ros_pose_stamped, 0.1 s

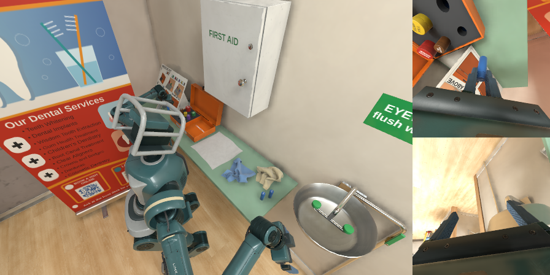R 430 -450 181, 54 -20 -82, 35 94 0, 110. L 152 707 125, 17 47 -87, -95 33 0, 19. Base. Camera 117 -575 935, 18 70 -69, 96 -28 -4
right_pose: {position: {x: 0.4296, y: -0.4500, z: 0.1809}, orientation: {x: 0.169, y: 0.939, z: -0.051, w: 0.296}}
right_gripper: {position: 0.1100}
left_pose: {position: {x: 0.1518, y: 0.7071, z: 0.1247}, orientation: {x: -0.561, y: 0.786, z: 0.148, w: 0.212}}
left_gripper: {position: 0.0187}
base: {forward: 0.0000, left: 0.0000, turn_left: 0.000}

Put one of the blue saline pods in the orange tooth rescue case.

right_pose: {position: {x: 0.4296, y: -0.4501, z: 0.1809}, orientation: {x: 0.169, y: 0.939, z: -0.051, w: 0.296}}
left_pose: {position: {x: 0.1726, y: 0.6828, z: 0.1242}, orientation: {x: -0.508, y: 0.821, z: 0.134, w: 0.221}}
left_gripper: {position: 0.0137}
base: {forward: -0.0002, left: 0.0000, turn_left: 0.000}
